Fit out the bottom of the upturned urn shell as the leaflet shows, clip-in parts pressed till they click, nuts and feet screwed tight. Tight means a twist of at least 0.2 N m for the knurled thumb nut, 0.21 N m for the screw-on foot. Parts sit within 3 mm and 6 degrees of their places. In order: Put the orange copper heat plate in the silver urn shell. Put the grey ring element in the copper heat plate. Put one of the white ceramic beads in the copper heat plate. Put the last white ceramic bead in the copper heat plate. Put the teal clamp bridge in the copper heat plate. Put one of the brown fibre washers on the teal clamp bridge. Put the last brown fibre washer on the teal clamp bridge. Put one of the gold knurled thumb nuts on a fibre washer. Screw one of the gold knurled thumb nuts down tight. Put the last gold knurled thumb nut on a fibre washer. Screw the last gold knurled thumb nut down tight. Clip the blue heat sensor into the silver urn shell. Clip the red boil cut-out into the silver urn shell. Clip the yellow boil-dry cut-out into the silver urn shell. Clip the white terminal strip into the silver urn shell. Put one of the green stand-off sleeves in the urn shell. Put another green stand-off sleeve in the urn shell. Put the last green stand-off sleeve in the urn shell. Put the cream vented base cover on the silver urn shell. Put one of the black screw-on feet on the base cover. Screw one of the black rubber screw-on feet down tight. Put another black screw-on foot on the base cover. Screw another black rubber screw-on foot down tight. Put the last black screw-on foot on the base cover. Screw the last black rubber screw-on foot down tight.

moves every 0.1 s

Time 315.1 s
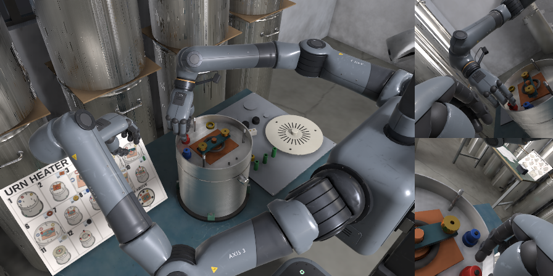C545 R484686439500600500468500405013t516526623i525567625m506545570r487540564e577634463 L452660400518594529450535420020t517471623i525435625m506435624r486434621e488667321

R503459502500502500500m500499504r500500503
R517466509500504500500t501499500
R532478517500506500500m500500502
R543489524499506500500m500500501e547490539
R548496526499506500500e550490535
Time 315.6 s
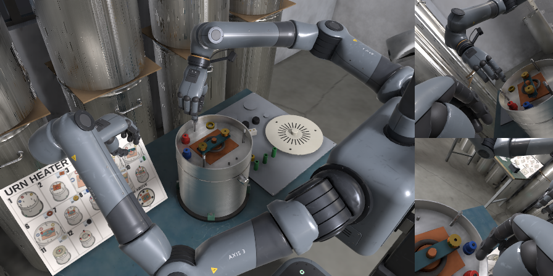C545 R496671446499600500460500408017t517524623i526569625m506544575r487540567e591626476 L452660400519594529450535420020t517471623i525435625m506435624r486434621e488667321

R549500526499506499500
R548500525500506499500
R547499525500506499500
R548501526499506499500e552495513
R548507526499506499500
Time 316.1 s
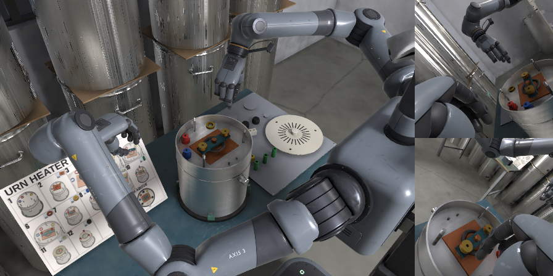C545 R522671460499600500450500414017t517524623i526569625m506544575r487540567e621624488 L452660400519594529450535420020t517471623i525435625m506435624r486434621e488667321

R545514525500507499500
R538527521500507499500
R529539517500508499500
R518547511500507499500e520512501
R510552506500506500500e510512501
